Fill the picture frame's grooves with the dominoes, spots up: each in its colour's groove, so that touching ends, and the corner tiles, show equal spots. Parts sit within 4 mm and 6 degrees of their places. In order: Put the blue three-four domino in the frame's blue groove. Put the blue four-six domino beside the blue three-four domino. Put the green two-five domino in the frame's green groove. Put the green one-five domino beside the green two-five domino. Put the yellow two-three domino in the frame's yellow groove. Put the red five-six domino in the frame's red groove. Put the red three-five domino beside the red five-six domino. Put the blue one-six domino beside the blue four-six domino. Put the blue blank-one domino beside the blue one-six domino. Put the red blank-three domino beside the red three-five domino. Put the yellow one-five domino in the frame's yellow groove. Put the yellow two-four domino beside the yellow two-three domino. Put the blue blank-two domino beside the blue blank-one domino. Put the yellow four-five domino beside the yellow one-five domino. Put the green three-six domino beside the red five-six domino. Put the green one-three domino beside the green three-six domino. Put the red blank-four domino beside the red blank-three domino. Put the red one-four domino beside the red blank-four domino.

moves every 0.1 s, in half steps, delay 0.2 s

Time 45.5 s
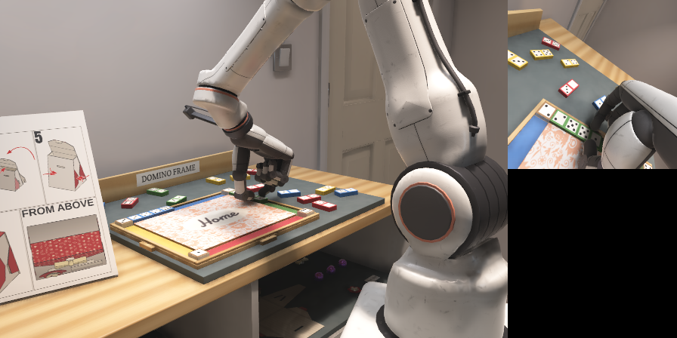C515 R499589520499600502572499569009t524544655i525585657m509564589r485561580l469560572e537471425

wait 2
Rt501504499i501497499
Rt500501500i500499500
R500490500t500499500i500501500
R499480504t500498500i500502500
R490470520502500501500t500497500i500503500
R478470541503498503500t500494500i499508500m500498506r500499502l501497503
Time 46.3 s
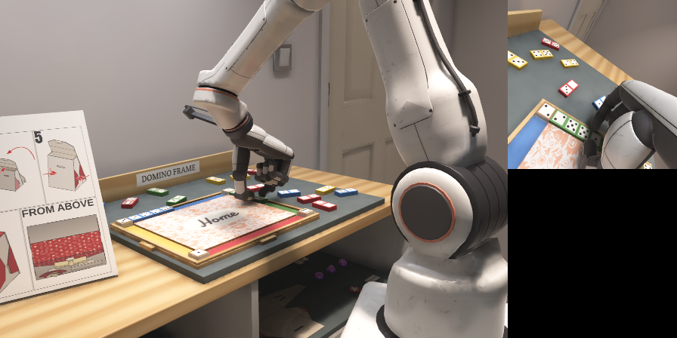C515 R499589520499600503572499570009t524544655i525585657m509564589r485561580l469560572e538470425

R463478572504498506500t500497500m500497510r500497509l500498504
R451490593506498507500t500499500i499505499m500497511l501497508
R441498606508496507500m500500509r500499505l501499505
R439500614509496510500m500501507r500500503
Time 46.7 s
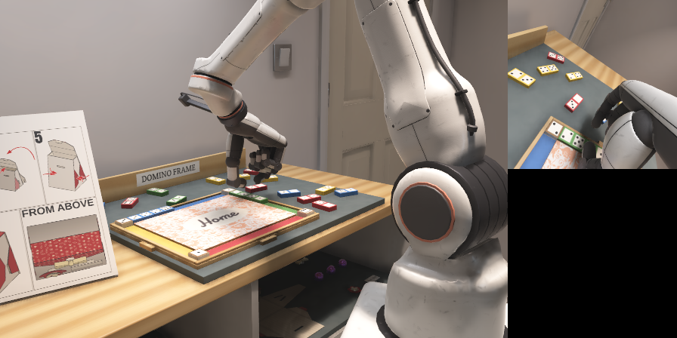C515 R494583530496600504571499570017t524539655i524592657m509562594r486559583l469558575e535472429

R441502614509496510500r500500503l501500502
R444504605511496510500r500499504l500500502
R453514587510496508500r500500503l500500502
R466522562508498507500m500500501r500500503l500500502
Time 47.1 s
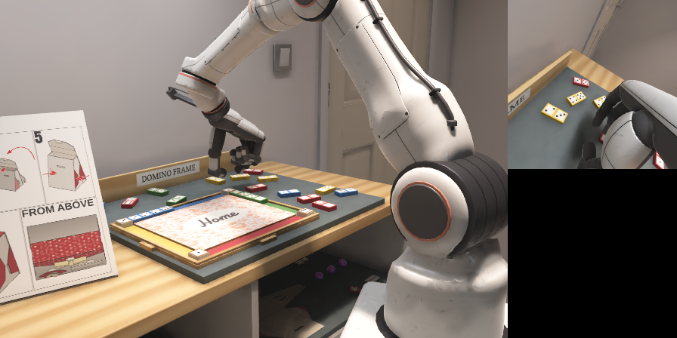C515 R481584554491599508570500572017t524539655i524594656m509562604r486558590l469556580e526484444

R481522534l501500502
R493516512
R498508499l501499501
hold
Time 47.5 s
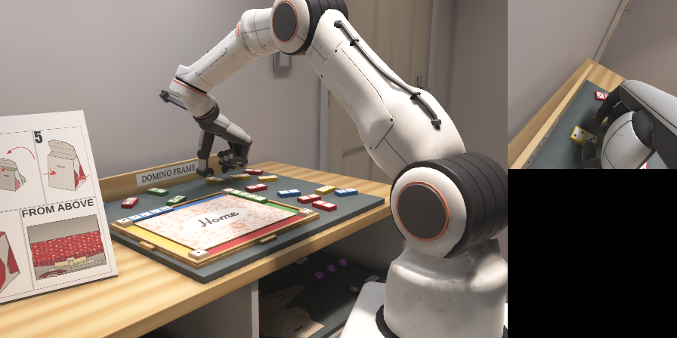C515 R473588569487599511568501573017t524539655i524594656m509562605r486557594l469556583e520495454

hold
R501496498
R501498498t500503500i500497500
R500506500t500505500i500495500
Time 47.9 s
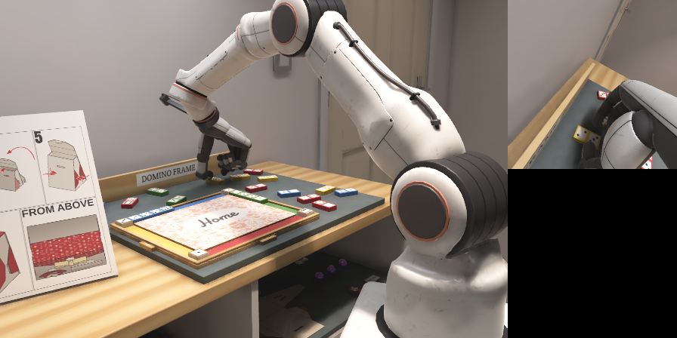C515 R472590569486598512568500573017t524539655i524594656m509562605r486557594l470555584e520495454

R500514500
R501510498t500503500i500495500
Ri500495500
Rt500502500i501495500
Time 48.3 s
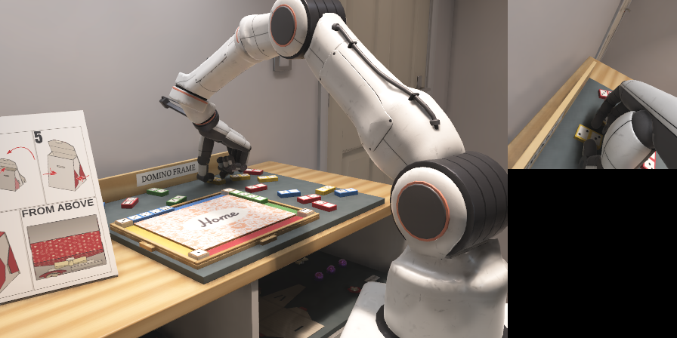C515 R472592569486598513568500573010t524544655i525590657m509562605r486557594l470555584e520496454

R501498498t500503500i501495500
Rt500499499i500499499
Rt500502498i500497498m500500499r500500498l500500499
Rt501504497i501495497m500500495r500500496l501501496
R501496498t501506498r500500496
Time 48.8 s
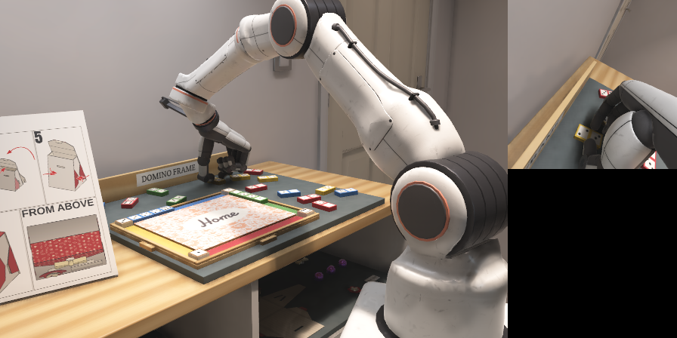C515 R472592569486598513568500573008t524545655i525586657m509562605r486557594l470555584e520496454

R501486496m500500495r500500496l501501496
R500474494502496501500t501507498i501494498m500500495r500500496l501501497
R497460486502486501500r500501496l501501497
R493454474500474500500i501493497m500500496r500501496l500501497
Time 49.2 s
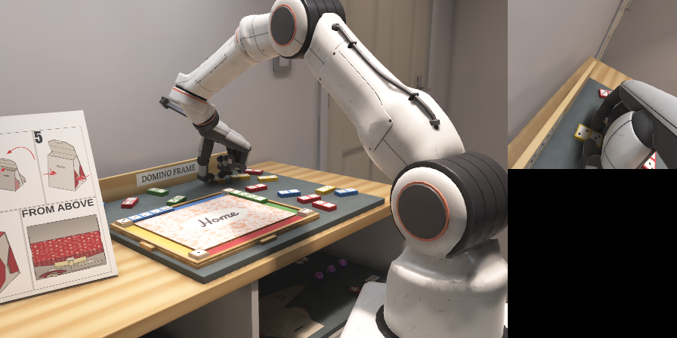C515 R472591569486598513568500573008t525544655i526586657m509562600r486557590l470556580e520495454

R486460457497458501500m500500496r500501496l500501497
R482472440497442501500
R480484433499432502500m500500496r500501496l500501497
R477492430497428501500
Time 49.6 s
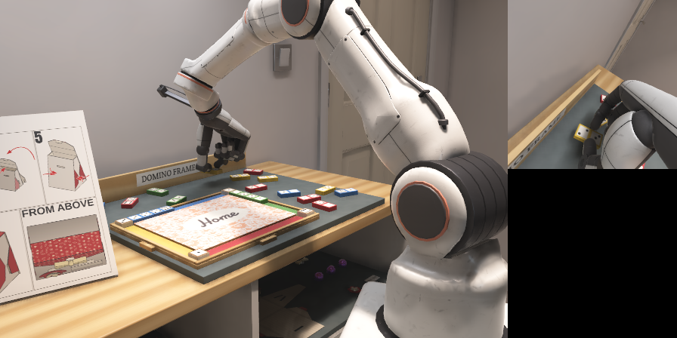C515 R470583564484598509552501585008t525545655i526586657m509562595r486558585l470558576e525487447

R479498437497438501500m500501497r500501497l500501498
R480498446497444501500
R484498451497450503500m500502498r499502498
R486498457497454503500
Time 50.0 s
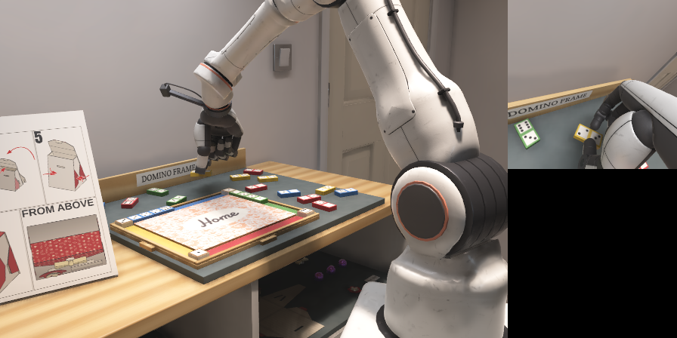C515 R465581549482598499505502600008t525545655i525586657m509562591r486559581l469559573e534477438

R487498461497458501500
R484496462499460502500
R484498458497460501500
R483500455496456500500
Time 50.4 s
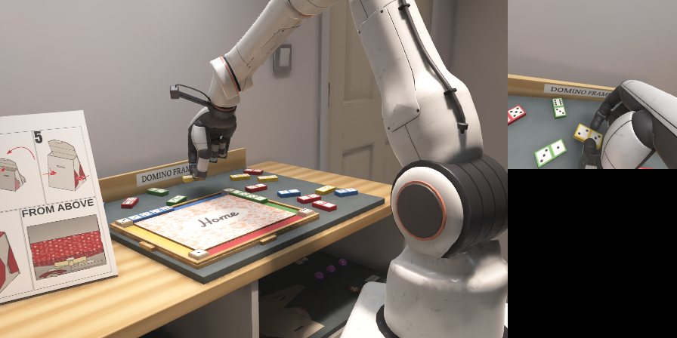C515 R461581539484598492470503595009t525545655i525586657m509564589r486560580l469559573e537474435

R481498454496454500500
R478498449497450501500
R476498444497444501500
R473498435496436500500
